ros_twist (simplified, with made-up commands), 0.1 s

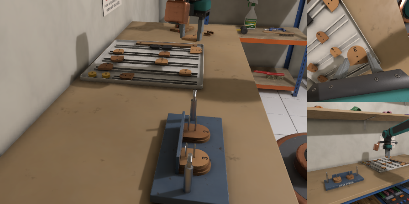R 640 -31 935, 0 -1 -100, -94 34 0, 53. Camera 589 957 1213, 16 -86 -48, -98 -18 1

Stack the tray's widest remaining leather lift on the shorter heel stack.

twist: {linear: {x: -0.024, y: 0.294, z: 0.017}, angular: {x: -0.03, y: 0.01, z: -0.93}}
gripper: {position: 0.044}
